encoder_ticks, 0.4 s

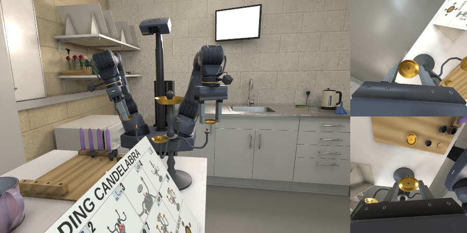R joints -30 43 -13 56 7 87 94, 539 -6 1171, -8 29 -95, -97 -26 0, 53. L joints -2 35 -10 53 -14 91 24, 565 326 1168, 0 0 -100, 51 -86 0, 54. Torso joints 573. Base. Camera 1299 324 1330, -97 -16 -20, -17 99 -1
1710,2538,1896,2688,2133,3035,3120,53,2022,2441,1931,2648,1887,3081,2319,54,573,0,0,2048

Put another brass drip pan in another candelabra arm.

1707,2539,1896,2690,2133,3032,3123,43,2020,2435,1931,2664,1886,3072,2322,44,573,0,0,2048
